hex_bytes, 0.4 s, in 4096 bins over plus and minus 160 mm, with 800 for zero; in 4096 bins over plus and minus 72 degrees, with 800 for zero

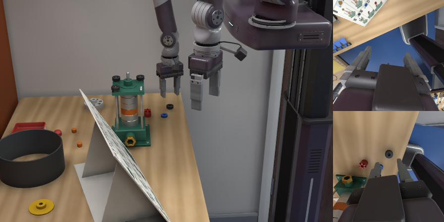R 8 779 1771, 0 100 0, 91 0 41, 48. L 100 536 1183, 0 100 0, 50 0 86, 94. Base. Camera 855, 0 44 90, 100 1 0

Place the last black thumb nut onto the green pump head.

8178418EA8007FF7897E0800800800800800800000800800800
